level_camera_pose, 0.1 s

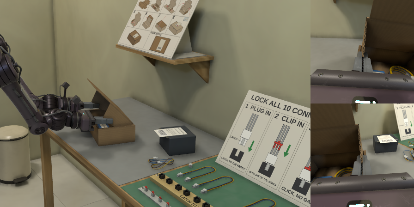R -171 547 1488, 92 13 36, 36 3 -93, 2. L -251 548 1683, 91 13 40, 40 -2 -92, 2. Base. Camera 1452, 1 30 95, 100 -3 0
R457637622592513536536503407002 L437637671591513540540498408002 B500500500

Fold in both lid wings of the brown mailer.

R457637622593513536536503407000 L437637671591513540540498408016
